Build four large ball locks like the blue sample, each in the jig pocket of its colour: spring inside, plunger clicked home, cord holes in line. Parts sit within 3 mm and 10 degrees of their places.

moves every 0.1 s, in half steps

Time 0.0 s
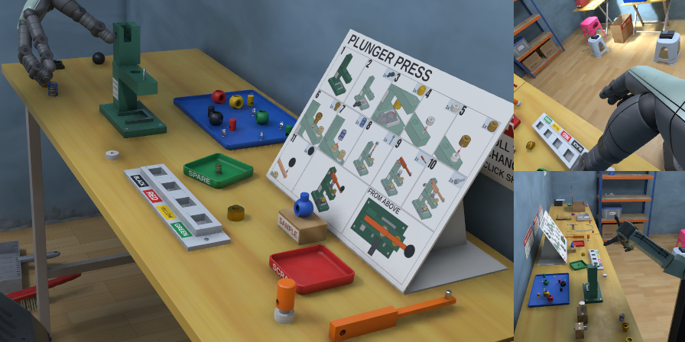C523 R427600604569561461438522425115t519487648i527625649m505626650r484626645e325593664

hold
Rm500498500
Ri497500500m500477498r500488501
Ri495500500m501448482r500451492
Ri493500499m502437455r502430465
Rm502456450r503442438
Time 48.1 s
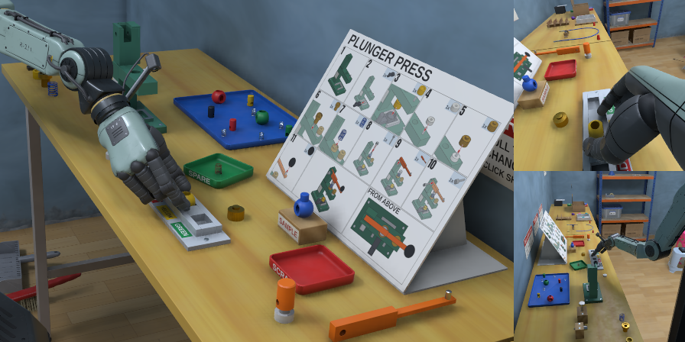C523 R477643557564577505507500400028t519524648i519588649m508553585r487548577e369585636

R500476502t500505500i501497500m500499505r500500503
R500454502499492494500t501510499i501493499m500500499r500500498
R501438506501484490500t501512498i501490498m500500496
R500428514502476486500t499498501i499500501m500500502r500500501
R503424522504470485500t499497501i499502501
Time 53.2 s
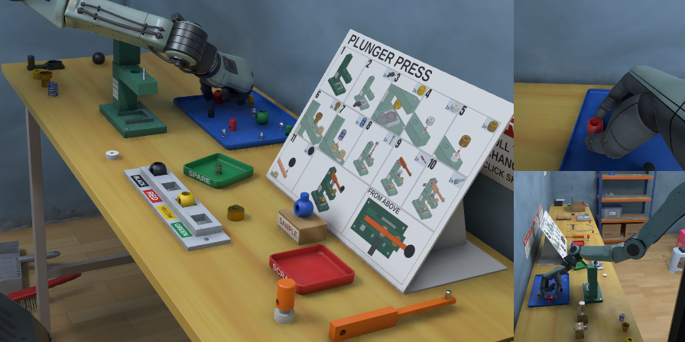C523 R486646690479577561594500533014t519533649i520580651m508553589r487548580e390578654

Rt500501499i500498499
Rt501505498i501494498m500500498r500500498
Rt501510497i501491497m500499496r500500496
Rm500500496
R500494500t501510498i501491498m500500496r500500496
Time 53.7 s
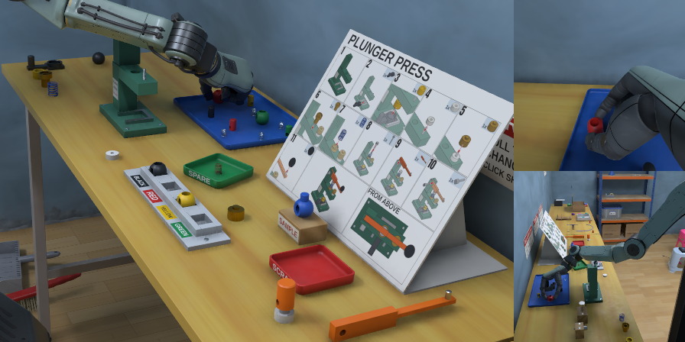C523 R486646690479577561594500533014t519533648i521579650m508553586r487548576e390578654

R500482500m500500496r500500497
R497466496502506502500m500500496r500500497
R496446488508516503500m500500496r500501497
R493432477512524502500
R489428465512528502500m500500496r500501497
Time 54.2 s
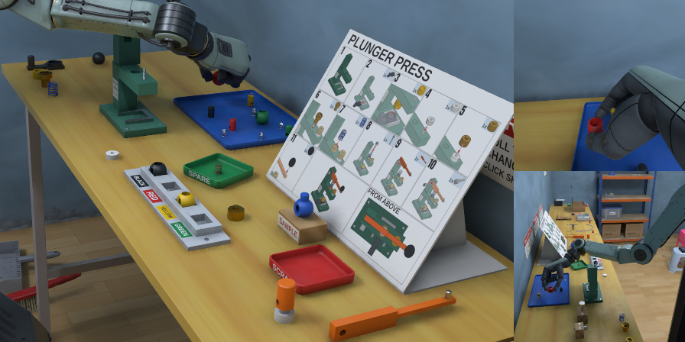C523 R485632687487573567598499520014t519533648i520579650m508553580r487549571e382582654

R487428451512532502500
R485434438510534503500m500501497r500501497
R481442426506536501500
R478450418504536499500
R475458409502536500500r500501499
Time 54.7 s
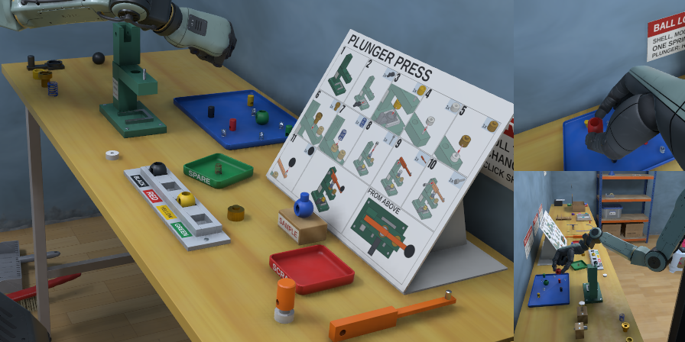C523 R481616668510568572599499487014t519533648i520579650m508554576r487551568e365589653

R476468402502536502500
R476480400500536502500
R473490399498536500500
R473498397498536500500
R471504395498536500500
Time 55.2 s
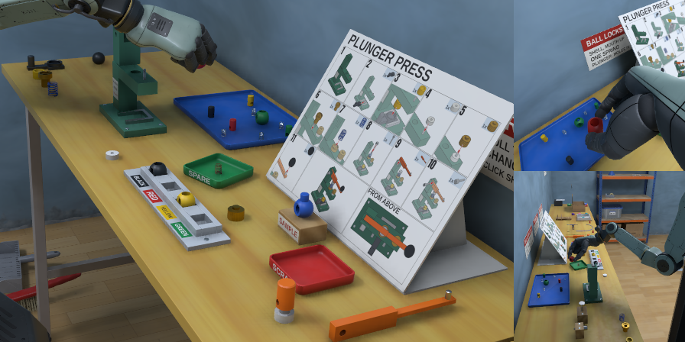C523 R475612640533568565589500454014t519533648i520579650m508554576r487551567e354591653

R471510397498538500500
R469518399498538502500
R470522401496536503500
R468528404496536503500
R468530406498538502500
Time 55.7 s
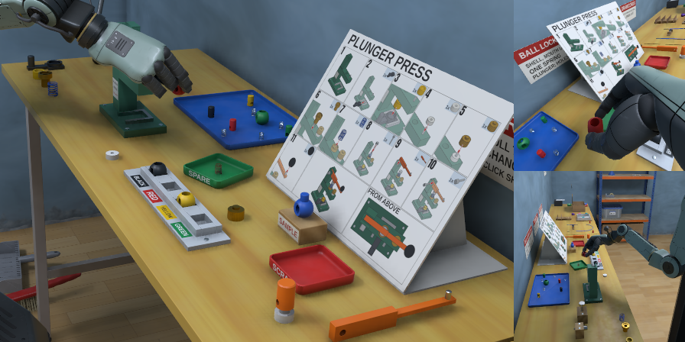C523 R468617612552570549568500427014t519533648i520579650m508554576r487551567e347592655

R469532410498538502500
R469534410497538505500
R469536410497538505500
R473536411497538505500
R475536411495538507500
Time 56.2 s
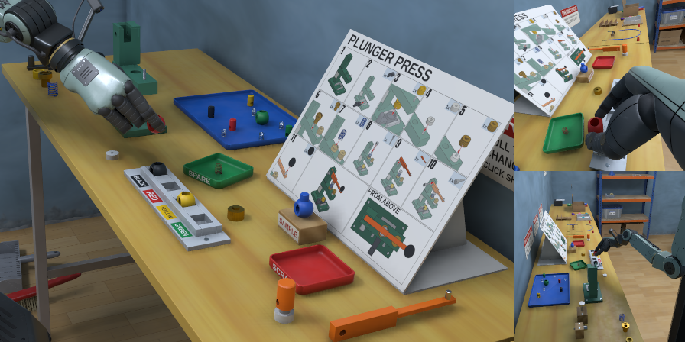C523 R460626587564572528539501408014t519533648i520579650m508554576r487551567e344593655

R480532414495536507500
R487528421497532508500
R493522436497526508500
R498514456497518507500
R500506474
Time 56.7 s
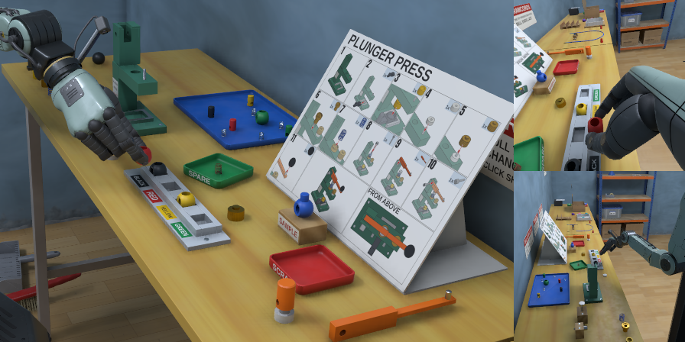C523 R458632570564576512518501402014t519533648i520579650m508554576r487551567e349592651

R501502490498504502500
hold
hold
hold
R506504501
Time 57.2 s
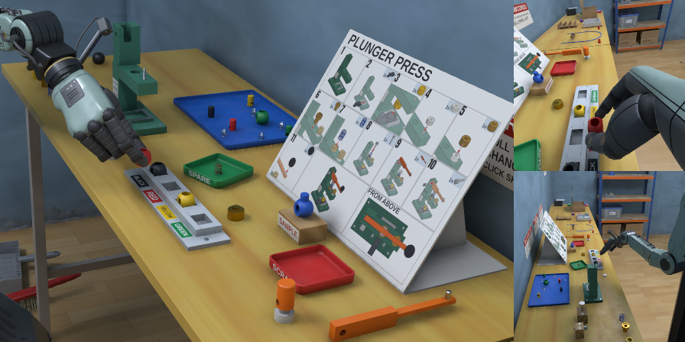C523 R458632569563577511516500401014t519533648i520579650m508554576r487551567e349592650

R514508502
R529514504
R541518506
R546524510
R542526508
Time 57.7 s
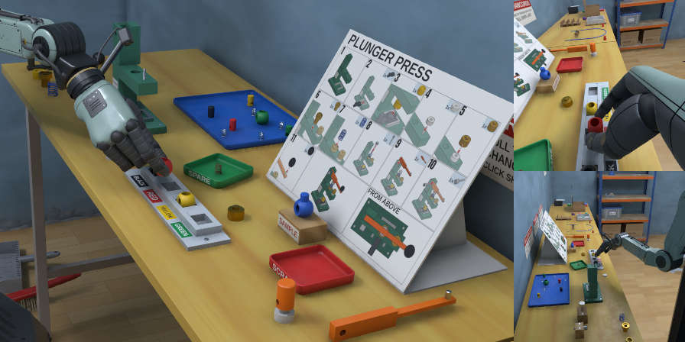C523 R467637571563577511517500401014t519533648i520579650m508554576r487551567e354591647

R525528504
R510526501
R500524502
R500516502
R500508500
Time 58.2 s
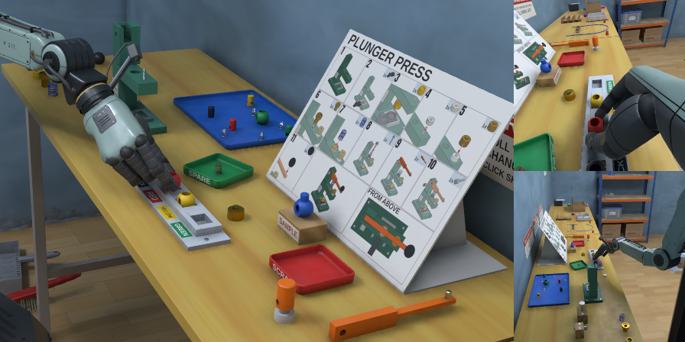C523 R470643571564576511516500401014t520533648i520579650m508554576r487551567e357590646

R500502500
hold
hold
Rt500505499i500495499
Rt499500500i500499500
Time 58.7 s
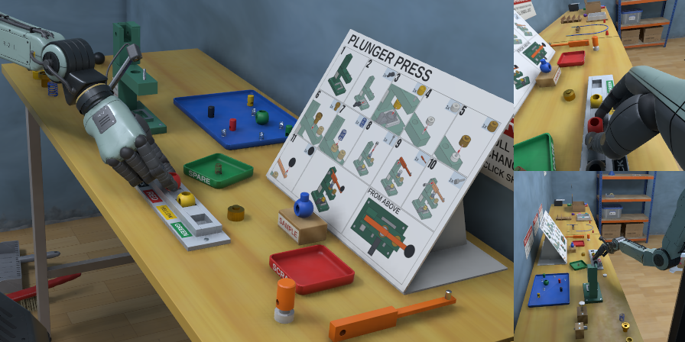C523 R470643571564576511516500401014t520533648i520579650m508554576r487551567e357590646

Rt500499500i500501500
Rt500499500
Rt500499500i500501500
Rt500498500
Rt499495500i499504500
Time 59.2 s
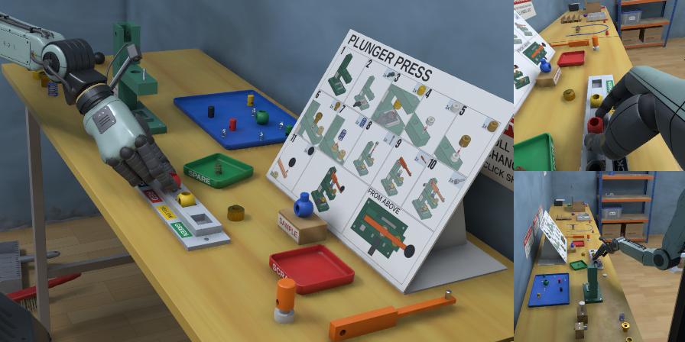C523 R470643571563577511516500401017t520531648i520581650m508554576r487551567e357590646

Rt499494500i499505500
Rt499495500
Rt499496500
R500496500i500502499
R500486500
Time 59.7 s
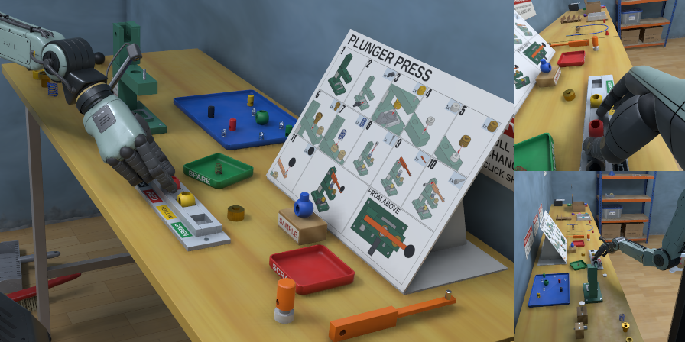C523 R470642571563577511516500401026t519525648i520586649m508554576r487551567e357590646

R500468502499500496500t500501500i500500499m500499503r500499502
R501448506501502490500t500502500i500499501m500499507r500499506
R503432518502506484500m500498509r500497508
R509420535503508479500m500500507r500498508
R514422555503510481500m500500506r500499506
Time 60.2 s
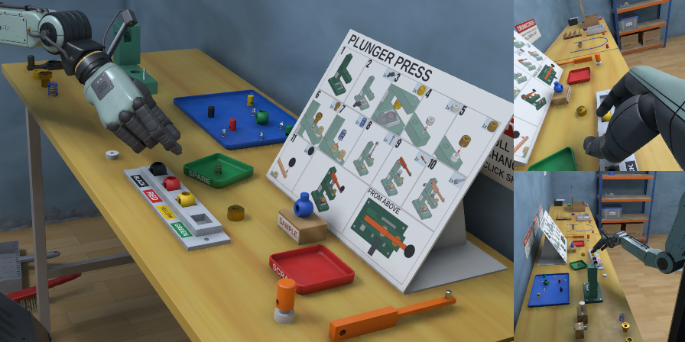C523 R471625577573568508511500401023t520527648i520585650m508552586r487548577e353591650

R520432570502512488500m500500503
R526446583501512494500m500500503r500500502
R527454591500514498500
R526464597500516500500
R524472600500516502500
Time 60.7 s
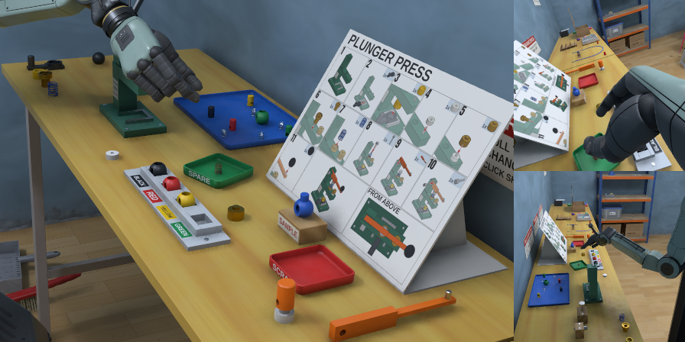C523 R478612600576565498497500400023t520527648i520585650m508552589r487548579e351592657

R525480602500514502500
R523490604501514504500
R521502604501512506500
R519512602501508506500
R517524601503506508500
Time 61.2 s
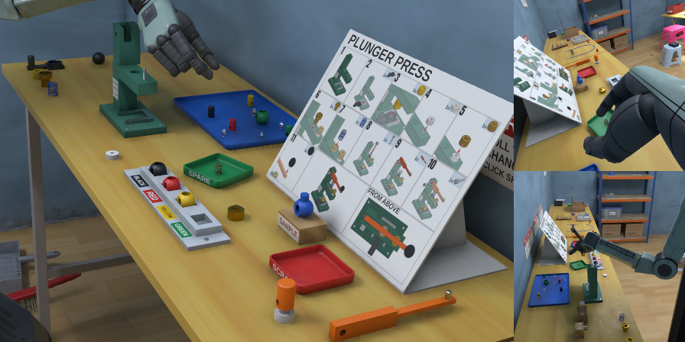C523 R483611628573567489485500401023t520527648i520585650m508552589r487548579e357591662

R516534599503504510500
R518542594502502512500
R521548590502502514500
R526552585504502514500
R532556580504500514500
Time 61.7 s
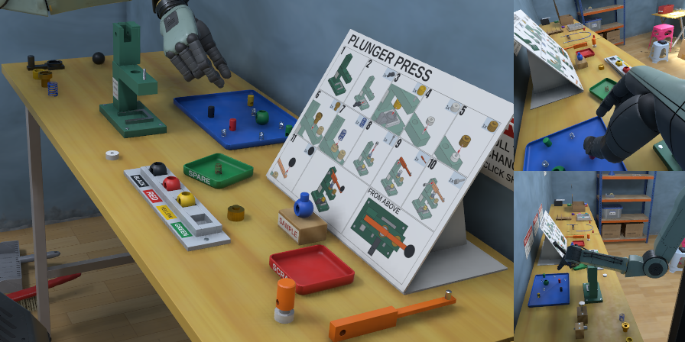C523 R488624653565575487482500402023t520527648i520585650m508552589r487548579e368588669

R534552570504500514500
R536546555504502514500
R530534540503502510500
R522522525503500508500
R512510512
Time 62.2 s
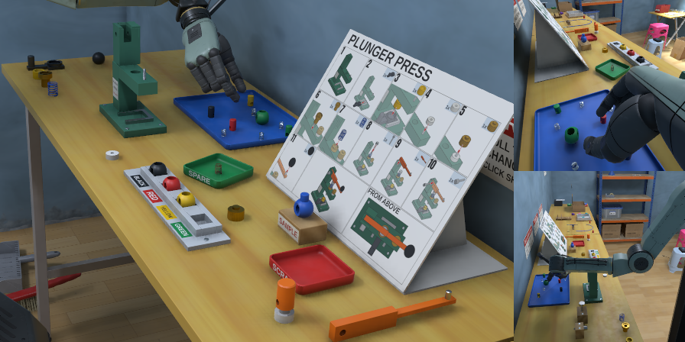C523 R496634665558581488480500402023t520527648i520585650m508552589r487548579e383581677

hold
R498500500500500500500
hold
hold
R508506499
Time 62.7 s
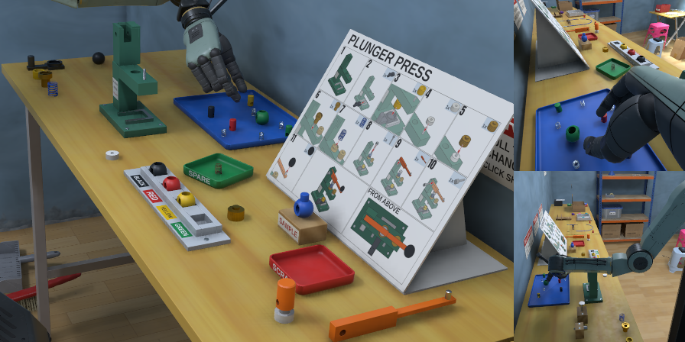C523 R496634665558581488480500402023t520527648i520585650m508552589r487548579e384580677

R518512495
R531520493
R543528492
R545532491
R539532492
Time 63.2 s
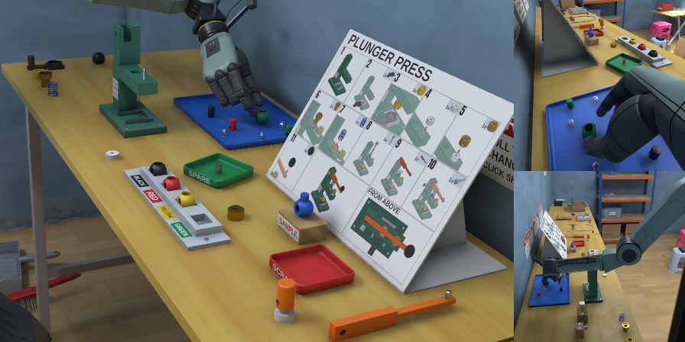C523 R505641663558581488480500402023t520527648i520585650m508552589r487548579e395573678

R523528495
R508520497
R500512500
hold
hold
hold
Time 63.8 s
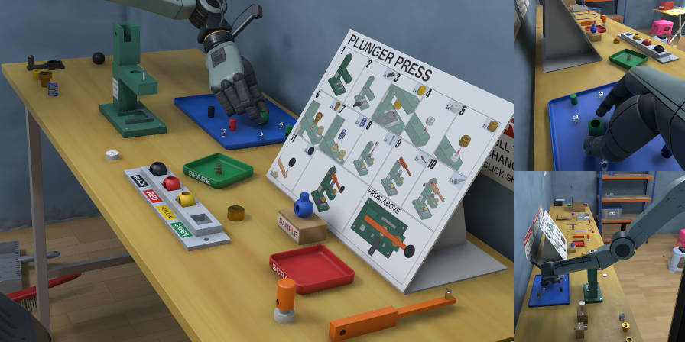C523 R508645662558581488480500402023t520527648i520585650m508552589r487548579e401568679

Ri500498500
Rt500504500i501495500
Rt500508500i501491500
Rt500510500i501494500
Rt500503500i500494500
Ri500496499
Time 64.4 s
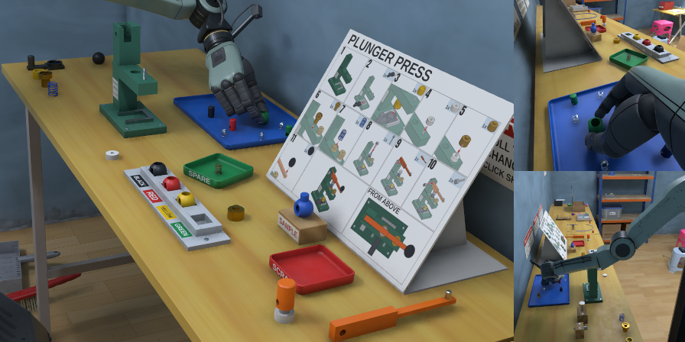C523 R508645662558581488480500402014t520533649i521580651m508552589r487548579e401568679

Rt500504499i501492498m500501497r500500498
Rt501509498i502489497m500499496r500500496
Ri501491497m500500496
R500490500t501512497i501489497m500500496r500500496
R500478500m500500496r500500497
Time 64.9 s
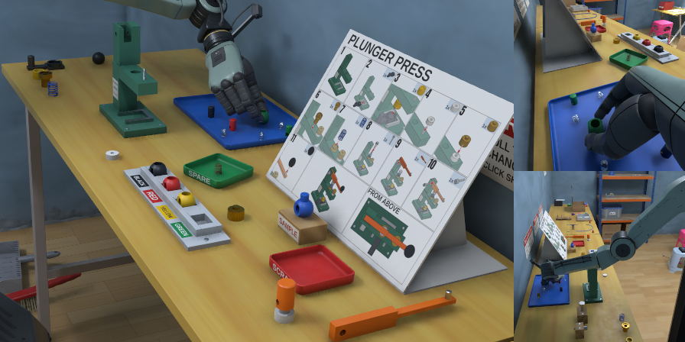C523 R508645662558581488480500402014t520532649i521577650m508552585r487548575e401569679

R500458500499500494500m500500496r500500497
R498440498498500488500t501510498m500500496r500501497
R493428493496498484500
R490420485495498482500m500500496r500501497
R486418474497498480500
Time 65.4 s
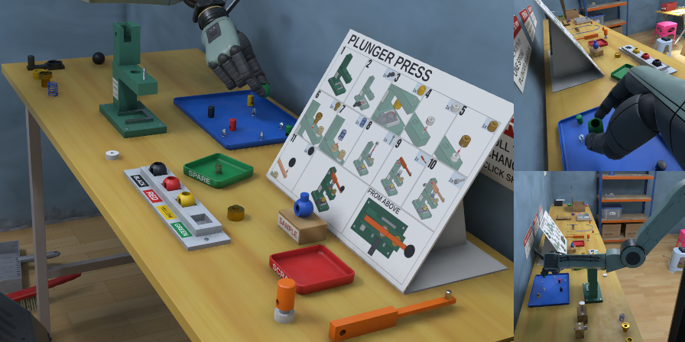C523 R507628661566574488481500402014t520532649i520577650m509552579r487549570e390577676

R481418454497500480500t501511498m500501498r500501498
R472428435496500484500
R466446418496498488500m500502499r500502498
R462466404497498492500
R459482399497496494500
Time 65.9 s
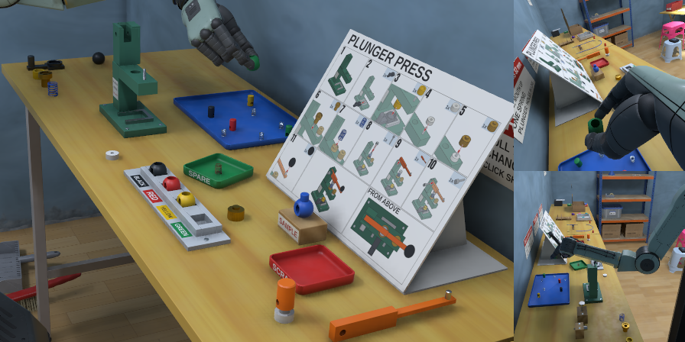C523 R501612645574566488483500401015t519532649i520577650m509554576r487551568e375586668

R457494399499494496500
R457504399500492498500
R459512399500492498500
R461520399498492498500
R463524400498492498500
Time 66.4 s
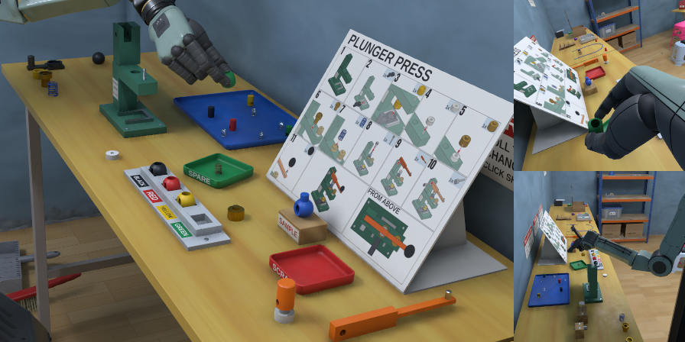C523 R489613615576564494491500400015t520532649i520577650m509554576r487552567e360590659

R465526400500494498500
R467526400500496498500
R469528399500496500500
R471528399500496502500
R471528399499498504500
